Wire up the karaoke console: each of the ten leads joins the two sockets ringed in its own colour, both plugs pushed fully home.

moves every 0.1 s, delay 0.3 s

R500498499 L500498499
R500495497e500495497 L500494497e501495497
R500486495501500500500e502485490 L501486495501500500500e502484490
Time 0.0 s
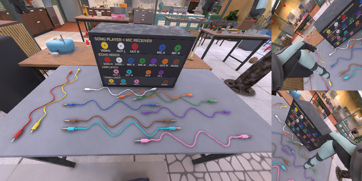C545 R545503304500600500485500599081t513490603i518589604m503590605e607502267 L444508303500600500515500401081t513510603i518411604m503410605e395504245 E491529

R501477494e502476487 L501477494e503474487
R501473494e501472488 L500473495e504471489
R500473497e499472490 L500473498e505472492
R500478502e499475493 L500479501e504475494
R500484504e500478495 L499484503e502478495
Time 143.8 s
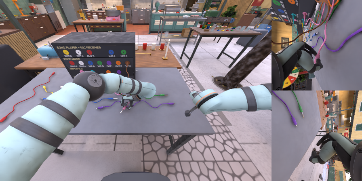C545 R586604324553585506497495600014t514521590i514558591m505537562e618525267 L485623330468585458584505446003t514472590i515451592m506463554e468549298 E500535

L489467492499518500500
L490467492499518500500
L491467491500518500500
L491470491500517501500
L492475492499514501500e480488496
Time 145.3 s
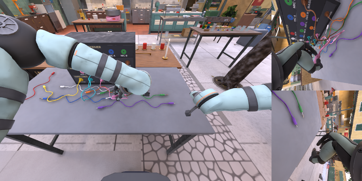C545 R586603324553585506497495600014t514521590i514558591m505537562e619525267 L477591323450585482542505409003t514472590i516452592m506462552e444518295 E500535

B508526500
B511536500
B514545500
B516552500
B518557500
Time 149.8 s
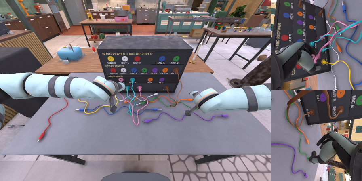C545 R586603324553585506497495600014t514521590i514558591m505537562e619525267 L478595337467585541427505432003t515473590i515452592m506462552e404544291 E500535

L499501505500519500500t501491496i501510494
L499501505500519500500t502489495i502512493
L499502505500519500500t502487493i503513491
L499502505500519500500t502485492i503515490
L499501506500519500500t501486493i503514491
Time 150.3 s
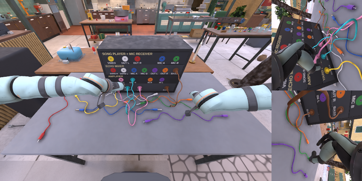C545 R586603324553585506497495600014t514521590i514558591m505537562e619525267 L478597341483585550408505461004t515473590i515452592m506462552e397546285 E500535

L499501508500518500500t501485493i503515490
L500503516500513499500t502486493i503514490
L500505523500509500500t502485493
L500506525t502484491i503516488e512509511
L500506522501502500500t502482490i504517487e513510511
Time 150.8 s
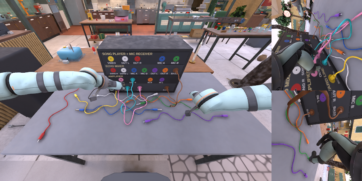C545 R586603324553585506497495600014t514521590i514558591m505537562e619525267 L478598346501585553400505494003t514472590i516452592m506462552e395543284 E500535

L500503512
hold
L500499498t503484492i504516489
Lt502488495i502513492
Lt502493498i502509495
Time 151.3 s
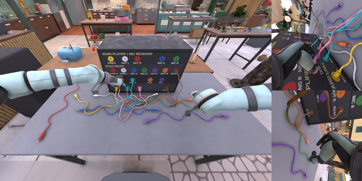C545 R586604324553585506497495600014t514521590i514558591m505537562e619525267 L479602356505585553400505501003t514472590i516452591m506462552e400546288 E500535

hold
hold
L500498500498500500500t501491496
L500499502496500500500
L500500503495500500500
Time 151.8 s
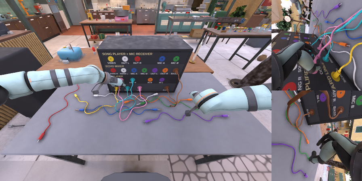C545 R586604324553585506497495600014t514521590i514558591m505537562e619525267 L479602356505585553400505501004t515473591i517452592m506462552e400547288 E500535

L500499502496500500500
L499499502496500500500
L499500502496500500500
hold
hold
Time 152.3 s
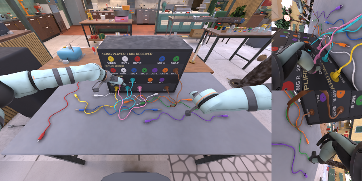C545 R586604324553585506497495600014t514521590i514558591m505537562e619525267 L479602358505588547400505501003t514473590i517452592m506462552e402548289 E500535

hold
hold
hold
L501498498
hold
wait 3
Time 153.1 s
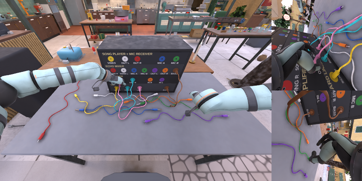C545 R586604324553585506497495600014t514521590i514558591m505537562e619525267 L479603358505590544400505500003t514473590i517452592m506462552e403549290 E500535

L499498500
L497497501
L497497502
L498498503
L500499503
L501498503
L501498503
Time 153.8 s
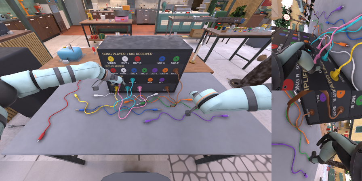C545 R586604324553585506497495600014t514521590i514558591m505537562e619525267 L478602359505590544400505500003t514473590i517452592m506462552e403549290 E500535

L501498504
L501498503t503491496
hold
hold
L500498499
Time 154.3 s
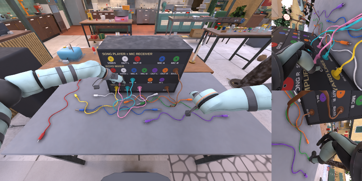C545 R586604324553585506497495600014t514521590i514558591m505537562e619525267 L478602362505590544400505500003t514473590i517452592m506462552e405550291 E500535

hold
hold
hold
L500498502t501490496i501510494
L500498504t501489495i501510493
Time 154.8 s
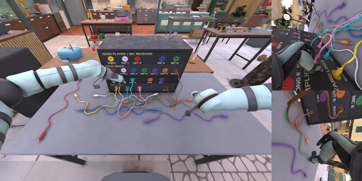C545 R586604324553585506497495600014t514521590i514558591m505537562e619525267 L479602362505590544400505500004t516473590i517452592m506462552e405550292 E500535

L500498506t501488494i501512492
L499498507t501485493i500514491
L499499506t501483491i501515489
L499499505t502481489i503517487
L498498506t502479488i504519485
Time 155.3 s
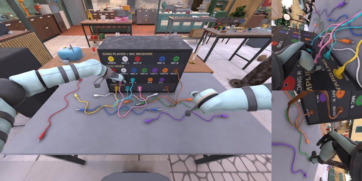C545 R586603324553585506497494600014t514521590i514558591m505537562e619525268 L479602364505590544400505500003t516473590i517452591m506462552e406551293 E500535

L498498506500499500500t502478486i504521483
L498498507t502478487
L497497509
L498497510t501478487i504521484
L498497510
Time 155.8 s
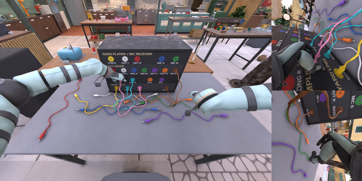C545 R586603324553585507497494600014t514521590i514558591m505537562e619525268 L479602366505590544400505500003t517472589i516452591m506462552e408552294 E500535

L498497508
L498497507
L498496507
L498496507
hold
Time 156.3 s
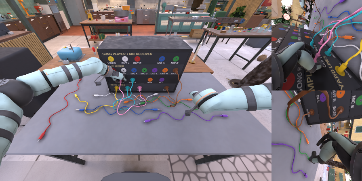C545 R586604324553585506497495600014t514521590i514558591m505537562e619525268 L479602368505590544400505500002t518471589i516452592m506462552e409553295 E500535

hold
L498497503t500484491i503517488
L499497499t500494498i501507497
L499497498t500501500i501500500
Lt500501500i500499500
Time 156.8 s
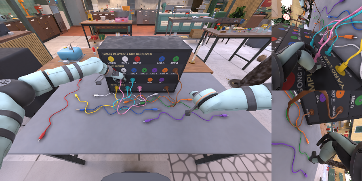C545 R586603325553585506497494600014t514521590i514558591m505537562e619525269 L479602369505590544400505501002t518471589i516451592m506462552e410554296 E500535

Lt500502500i499499500
Lt500502500i500498499
Lt499505500i499493499m500501502
Lt497508501i498492499m500501505
Lt497505501m500502506
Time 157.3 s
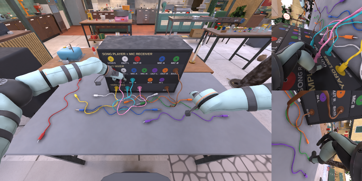C545 R586604324553585506497495600014t514521590i514558591m505537562e619525267 L479602368505590544400505500006t518473589i516449593m506462552e409553294 E500535

Lt497502501i499498500m500501506
R504496498 L500494497m499500505
R514491495 L499484492t499499500
R525486491 L499477483501498500500m500500503e490480494
R534482488 L499477472503494501500
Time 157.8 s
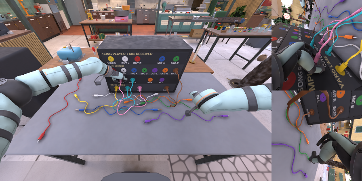C545 R587603324553585506497495600014t514521590i514558591m505537562e619525267 L478602368505590544400505500015t515480590i514441592m506464559e409552294 E500535

R537480488 L499482464504489501500
R531483490 L498489460505486501500
R520488494 L496494461505484501500
R509494497 L491496466503483500500
L484497474502483499500
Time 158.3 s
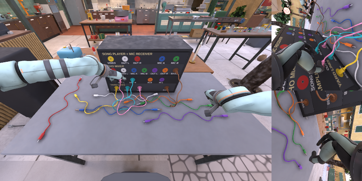C545 R602596319552585506497494600014t514521590i514558591m505537562e629527249 L477592355498587549401504488014t514479590i514442592m506464562e401539288 E500535

L479498480501482499500
L477498482500482500500
L476498482500482500500
R500498499 L475499483500481500500
L476499484499482500500
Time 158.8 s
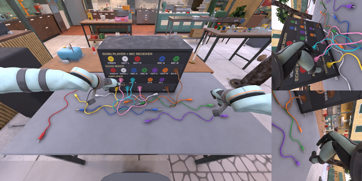C545 R606594318553585506497495600014t514521590i514558591m505537562e631528242 L470591340482585550410506457014t514479590i514442592m506464563e393534279 E500535

L476500484499482500500
L475501486500482501500e494495492
L474502488500482501500
L473504489500482500500
L472507490500482500500
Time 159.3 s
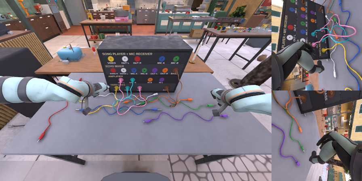C545 R606594318553585506497495600014t514521590i514558591m505537562e631528242 L455591331466585540430506429014t514479590i514442592m506464563e387533273 E500535

L471508492499482500500
L470509495499482501500
L470511496500482501500
L470512497500482500500
L469512497500482500500
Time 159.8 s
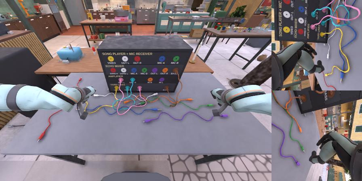C545 R606594318553585506497495600014t514521590i514558591m505537562e631528242 L440595326455585526458505410014t514479590i514442592m506464563e384533269 E500535

L471512497500483501500
L476509497500486501500
L484506498500490500500e501500501
L492502499
hold
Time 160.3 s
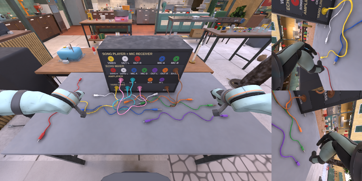C545 R606594318553585506497495600014t514521590i514558591m505537562e631528242 L423602324448585510489505401014t514479590i514442592m506464563e381536266 E500535

hold
hold
B497506500
B491519501
L497499497 B484533501
B479541501
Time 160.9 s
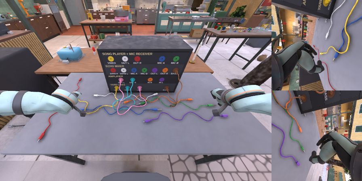C545 R606594318553585506497495600014t514521590i514558591m505537562e631528242 L420603324448585507496505400014t514479590i514442592m506464563e381536266 E500535

B479542501
B482536501
B488524500
B495510500
hold
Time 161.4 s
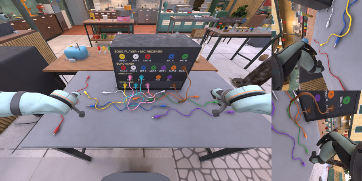C545 R606593318553585507497494600014t514521590i514558591m505537562e632528242 L420604324448585507496505400014t514479590i514442592m506464563e382536266 E500535

hold
L500498498
hold
hold
hold
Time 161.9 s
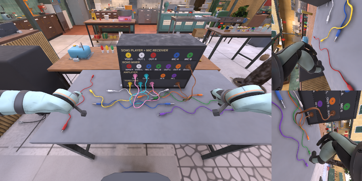C545 R606595318552585506497495600014t514521590i514558591m505537562e630528241 L420603324447585506496505400014t514479590i514442592m506464563e381536266 E500535

hold
hold
hold
hold
Re501504501
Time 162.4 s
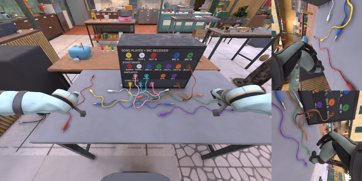C545 R606594318553585506497495600014t514521590i514558591m505537562e632528242 L420604324448585507496505400014t514479590i514442592m506464563e382536266 E500535

hold
Re503508500
hold
Re503508500
hold
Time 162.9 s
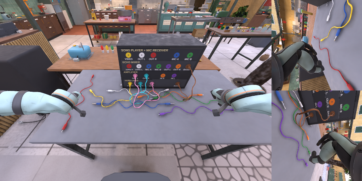C545 R606594318553585506497495600014t514521590i514558591m505537562e632529242 L420603324448585507496505400014t514479590i514442592m506464563e381536266 E500535

Re502510501
hold
Re502510500
Re503510499
Re502512501
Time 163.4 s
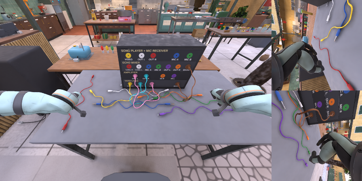C545 R606594319553585506497495600014t514521590i514558591m505537562e633533241 L420604324448585507496505400014t514479590i514442592m506464563e381536266 E500535

Re502512501
Re503515500
Re503518500
Re502518501
hold
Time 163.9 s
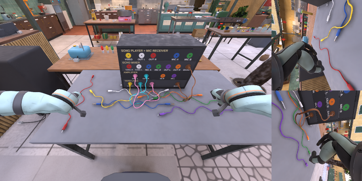C545 R606594318553585506497495600014t514521590i514558591m505537562e634538240 L420604324448585507496505400014t514479590i514442592m506464563e381536266 E500535

hold
hold
R505503511
R511508524500501500500
R515511535500502500500
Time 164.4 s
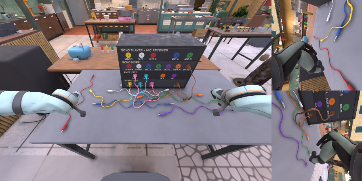C545 R606594318553585506497495600014t514521590i514558591m505537562e635544240 L420603324448585507496505400014t514479590i514442592m506464563e381536266 E500535

R517513541500502499500
R518514543501502499500
R518514542501502499500
R518517541
R517521539501501500500
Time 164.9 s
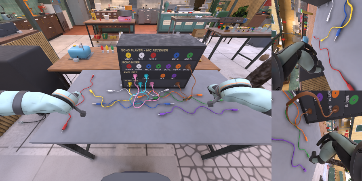C545 R612599333553585504499496600014t514521590i514558591m505537562e634556248 L420603324448585507496505400014t514479590i514442592m506464563e381536266 E500535

R515528535
R513532531
R510530523501500499500
R507522516
R503511508
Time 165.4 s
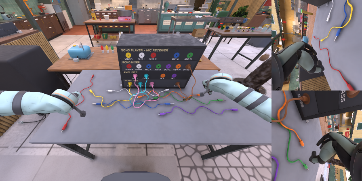C545 R622611355553585502503496600014t514521590i514558591m505537562e626570261 L420603324448585507496505400014t514479590i514442592m506464563e381536266 E500535

hold
hold
hold
R500510499501497500500
R500521499500495500500
